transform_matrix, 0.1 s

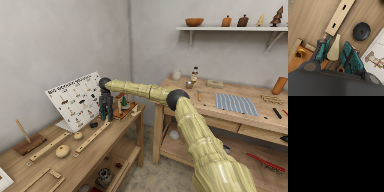R 886 -192 857, -19 16 -97, 65 76 0, 41. Base. Head -31 28. Camera 129 -47 1412, 76 -45 -48, -51 -86 0
matrix: -0.738 0.648 -0.189 0.886 0.628 0.762 0.157 -0.192 0.245 -0.003 -0.969 0.857; gripper: 0.041
base: 0.000 0.000 0.000
head: -0.537 0.496

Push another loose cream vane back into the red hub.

matrix: -0.735 0.653 -0.182 0.887 0.634 0.758 0.155 -0.192 0.240 -0.001 -0.971 0.853
head: -0.535 0.497
